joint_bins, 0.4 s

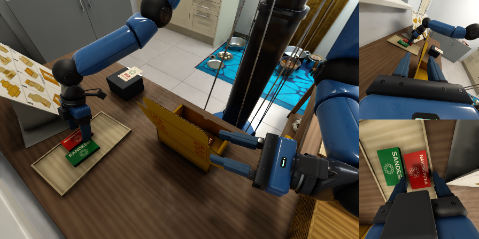R joints 16 34 44 5 -62 -17, 664 -361 797, 30 0 -95, -1 -100 0, 68. L joints 13 13 84 79 -95 111, 543 96 1004, 16 -97 -20, -95 -20 25, 44. Torso joints 725. Base. Camera 735 127 1308, -51 -36 -78, -60 80 2

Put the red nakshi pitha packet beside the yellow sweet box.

128 128 128 128 130 128 169 128 128 128 128 128 128 121 128 128 128 128
